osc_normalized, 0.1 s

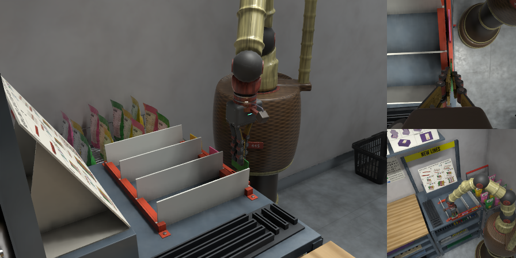R 530 -48 87, -7 -5 -100, -65 76 0, 3. Base. Camera 1493 -22 600, -90 -15 -40, -15 99 -3

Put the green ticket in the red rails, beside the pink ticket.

[-0.002, 0.000, -0.005, 0.000, 0.000, 0.000, 1.00, 0.000, 0.000, 0.000]
